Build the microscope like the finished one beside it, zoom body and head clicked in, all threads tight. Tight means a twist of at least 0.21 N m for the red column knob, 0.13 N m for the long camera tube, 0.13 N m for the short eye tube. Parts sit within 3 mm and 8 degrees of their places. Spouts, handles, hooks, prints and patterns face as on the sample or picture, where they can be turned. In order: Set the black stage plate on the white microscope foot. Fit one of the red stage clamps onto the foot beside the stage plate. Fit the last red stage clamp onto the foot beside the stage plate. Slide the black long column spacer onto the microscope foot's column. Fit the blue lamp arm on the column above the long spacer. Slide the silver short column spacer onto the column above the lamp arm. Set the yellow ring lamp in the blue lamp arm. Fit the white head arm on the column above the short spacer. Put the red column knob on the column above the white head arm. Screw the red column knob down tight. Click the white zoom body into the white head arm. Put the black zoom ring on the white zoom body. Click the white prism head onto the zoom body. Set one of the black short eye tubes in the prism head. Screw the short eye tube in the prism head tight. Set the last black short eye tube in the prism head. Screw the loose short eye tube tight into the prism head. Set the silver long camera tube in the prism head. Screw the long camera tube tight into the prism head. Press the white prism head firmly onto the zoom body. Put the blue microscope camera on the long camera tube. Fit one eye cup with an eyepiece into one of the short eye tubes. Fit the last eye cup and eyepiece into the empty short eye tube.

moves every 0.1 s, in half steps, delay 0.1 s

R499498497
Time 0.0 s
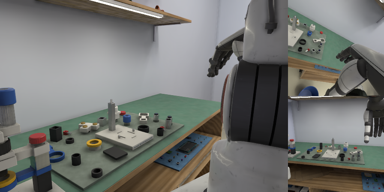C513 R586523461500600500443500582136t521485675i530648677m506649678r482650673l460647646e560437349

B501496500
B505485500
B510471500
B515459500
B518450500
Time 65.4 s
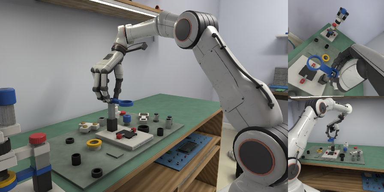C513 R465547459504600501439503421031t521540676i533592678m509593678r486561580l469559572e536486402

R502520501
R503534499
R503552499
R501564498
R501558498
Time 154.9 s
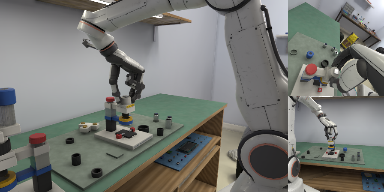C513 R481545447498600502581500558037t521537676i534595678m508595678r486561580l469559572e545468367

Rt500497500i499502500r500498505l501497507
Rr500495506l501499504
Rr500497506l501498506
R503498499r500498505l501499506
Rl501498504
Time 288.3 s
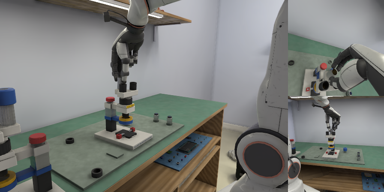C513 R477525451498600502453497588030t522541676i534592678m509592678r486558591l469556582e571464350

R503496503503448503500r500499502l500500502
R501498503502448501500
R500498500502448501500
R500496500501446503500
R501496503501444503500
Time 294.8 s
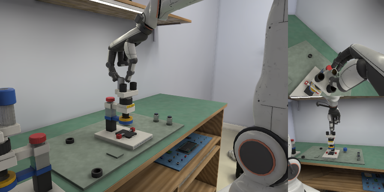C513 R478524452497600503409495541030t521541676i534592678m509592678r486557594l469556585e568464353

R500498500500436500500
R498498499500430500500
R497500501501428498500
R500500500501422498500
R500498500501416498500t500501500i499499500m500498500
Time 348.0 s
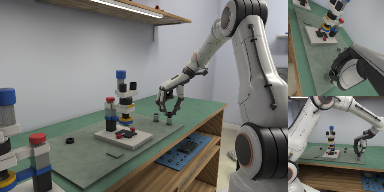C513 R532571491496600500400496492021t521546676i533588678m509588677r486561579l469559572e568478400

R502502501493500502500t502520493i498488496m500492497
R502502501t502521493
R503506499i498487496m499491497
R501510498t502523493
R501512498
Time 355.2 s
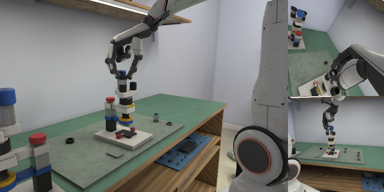C513 R481520440491600500400491496021t522545676i534588678m508587677r486561579l469559572e567464355

Rt500499500i500501500m500501500
Rt500498500i500502500m500502500
Rt500498500i500502500m500502500
Rt500495500i500505500m500505500r500499502l500499502
Rm500505501
Rm501503501r500497508l501497507
Rt500499500r500498505l501499505
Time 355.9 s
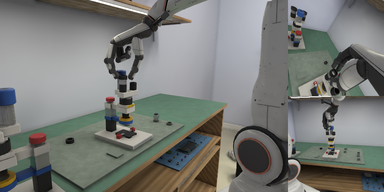C513 R481521440491600500400491496033t522539677i534594678m508594677r486560581l468558573e567464355

Rr500498509l501498508
Rr500499507l501499506
Rr500499506l501498504
Rl501500502
R503496499r500500502
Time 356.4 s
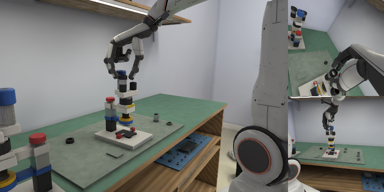C513 R481521440491600500400491496035t522538677i534595678m509595678r486557592l470555583e567464355

R503490499
R500484500
R498472499
R494464500500502500500t500499500i500501500m500501500
R479468499500508500500
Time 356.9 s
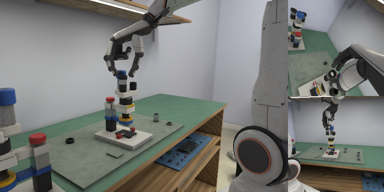C513 R480517440491600500400491496035t522538677i534595678m509594678r486557594l470555584e567464355

R460484498500516500500
R436496496501524498500
R414500497501530498500
R403512497501534498500
R401526497500536500500
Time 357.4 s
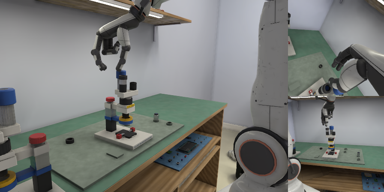C513 R466513439494600500401494513037t521537677i534596678m509595678r486557594l470555584e565464357

R404542495502534501500
R410554495504532501500
R416562497504530501500
R420568497501528503500
R431576497501524503500
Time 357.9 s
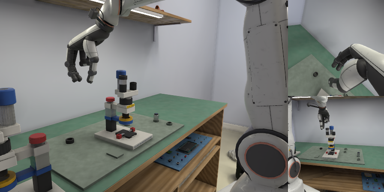C513 R441525439497600502410496544037t521537677i534596678m509595678r486557594l470555584e555465363

R442582496504520501500
R465584498504514501500
R484586498501508503500
R497586501
R503586499
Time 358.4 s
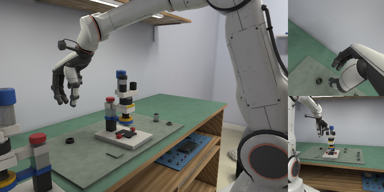C513 R427548438497600503418496558037t521537677i534596678m509595678r486557594l470555584e545468367

R504586499
R503586499
R504576499
R504562499
R504542501
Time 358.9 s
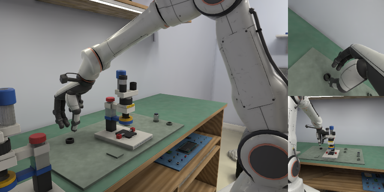C513 R427572438497600503418496558037t521537677i534596678m509595678r486557594l470555584e540470370

R503526499
R503508499
hold
hold
hold
hold
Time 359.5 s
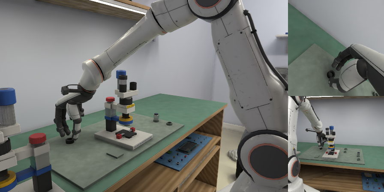C513 R427578438496600503419495558037t521537677i534596678m509595678r486557594l470555584e538471372

R503502499
R503506499
R503514499
R502518501t500503500i500497500m500497500
R503516499t500509500i500491500m500491500
R503508499t500504499i500498499m500498499
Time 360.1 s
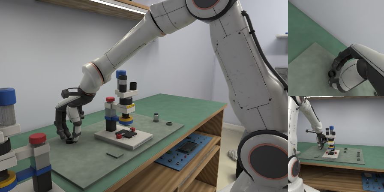C513 R427582438496600503418495558036t521538677i534595678m509595678r486557594l470555584e537472372

Rt501515496i499493498m499493497r500500497l500500498
Rt500499500i500495500m499500500r499500500l500500501
R502500501t500498501i500501501m500501501l500500501
Rt501511497i499495498m500495498r500500499l500500499
R504498499t502527491i498489496m500488495r500500496l501501496
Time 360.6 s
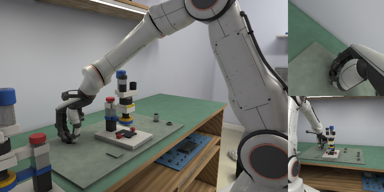C513 R427583438496600503419495558026t522543676i534590678m509590678r485557594l470555585e537472373

R503490499t503534487i497485494m499485493
R502478501t503531488m499486494r500500496l501501496
R502456501t503531489i497483495m499484494r500500496l501501497
R503436499i498482495r500501496l501501497
R503420499t502531488r500501496l500501497
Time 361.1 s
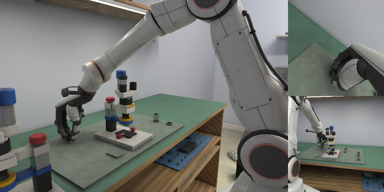C513 R427578438496600503419495558021t523547675i533590677m508588676r486557588l470557579e538471372

R503412499r500501496l500501497
R503408499
R504408501i497483494r500501496l500501497
R514408509500502500500
R527408518500506500500
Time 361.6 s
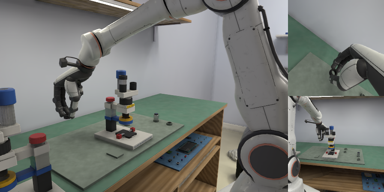C513 R427555438496600503419495558020t523547675i534589678m508588677r486558582l469558575e545468368

R545412529500512500500t501531488r499502498l500501499
R558418540500516500500
R565426544498518499500
R570426548498520499500
R574432550501520498500
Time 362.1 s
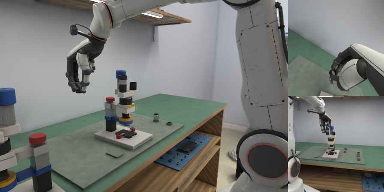C513 R439532447496600503426495567020t522547675i534589678m508588677r485560579l469560572e553466364

R575438552501520498500
R580452556501522498500
R585466560501524498500
R588482561501524498500
R588498561501524498500
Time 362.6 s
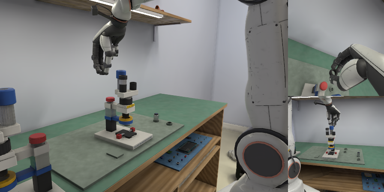C513 R460517462496600504442495581020t522547675i534589678m508588677r485560579l468560572e559465362

R590514562501526498500
R587526561501524498500
R582544557501522498500
R577558553501522498500
R572566549501522498500
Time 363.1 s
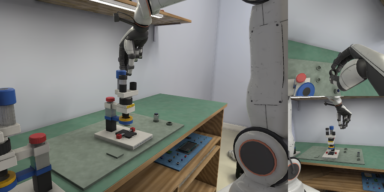C513 R484522479497600504461495592020t522547675i534589678m508588677r485560579l468560572e562465362

R572570549503520499500
R570570548503518499500
R570572548503520499500t500531488m500486494r500501500
R566574547501520498500
R565578544501518498500
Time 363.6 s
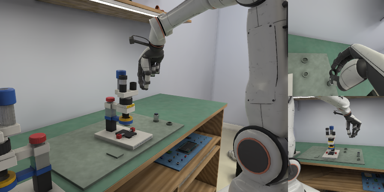C513 R503541493498600504479495598020t522547675i534589678m508588677r485560579l468560572e561465366

R554580539502516501500
R543586528503512499500
R524580515503506499500
R509566505
R504548499503502499500
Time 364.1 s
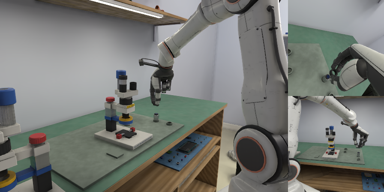C513 R516563502498600504491496600020t520547675i534589678m508589677r486561580l469560572e560467375

R501528498
R501512498t503530489i497483494m500485494
hold
hold
hold
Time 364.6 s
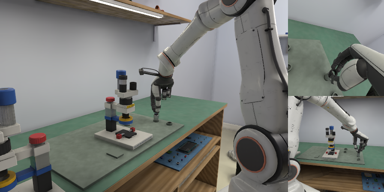C513 R516570503499600505492495600021t520547675i533589678m509589677r486561580l469560572e559468378

R499500496t503533487i497481493m499483493
R498504495501500498500
R499504496
R501506498t504534487
R501508498
